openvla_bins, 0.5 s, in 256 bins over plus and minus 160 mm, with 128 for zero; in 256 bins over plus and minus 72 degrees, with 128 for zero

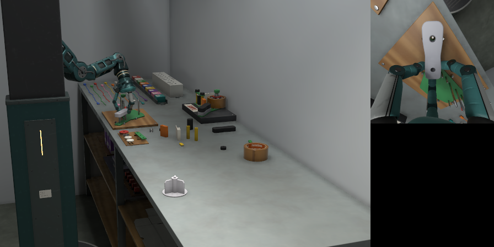R -286 -66 2667, 1 97 25, -60 -19 77, 31, tips 0 -23 152, 23 13 152, -19 11 152. Base. Camera 1526, 0 -96 -27

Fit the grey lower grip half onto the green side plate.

128 138 131 128 128 127 28 128 128 128 128 128 128 128 128 128 128 128 128
